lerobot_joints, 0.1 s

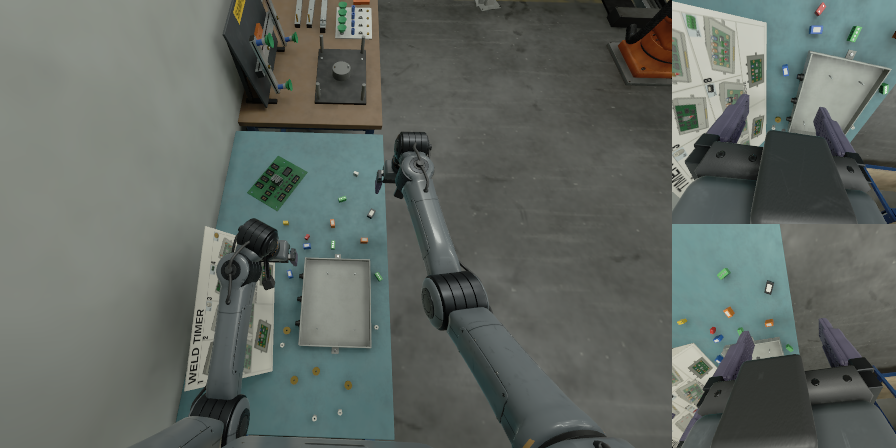R joints 38 -5 -7 52 8 -91 1, 630 -166 1107, 0 0 -100, 0 -100 0, 94. L joints -5 -5 -1 106 -26 -103 26, 396 179 1087, 0 0 -100, 0 -100 0, 94. Torso joints 747. Base. Camera 216 2 1854, 36 1 -93, 3 -100 0
{"right_j1.pos": 38.2, "right_j2.pos": -5.5, "right_j3.pos": -7.0, "right_j4.pos": 52.0, "right_j5.pos": 8.2, "right_j6.pos": -90.6, "right_j7.pos": 0.7, "right_grip.pos": 100, "left_j1.pos": -4.8, "left_j2.pos": -5.2, "left_j3.pos": -1.5, "left_j4.pos": 106.5, "left_j5.pos": -25.7, "left_j6.pos": -102.9, "left_j7.pos": 26.3, "left_grip.pos": 100, "t1.pos": 747.1, "forward.pos": 0.0, "left.pos": 0.0, "turn_left.pos": 0.0}

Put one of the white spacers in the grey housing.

{"right_j1.pos": 38.2, "right_j2.pos": -5.5, "right_j3.pos": -7.0, "right_j4.pos": 52.0, "right_j5.pos": 8.2, "right_j6.pos": -90.5, "right_j7.pos": 0.7, "right_grip.pos": 100, "left_j1.pos": -9.4, "left_j2.pos": -3.7, "left_j3.pos": -7.2, "left_j4.pos": 109.2, "left_j5.pos": -25.2, "left_j6.pos": -101.5, "left_j7.pos": 31.3, "left_grip.pos": 100, "t1.pos": 747.1, "forward.pos": 0.0, "left.pos": 0.0, "turn_left.pos": 0.0}
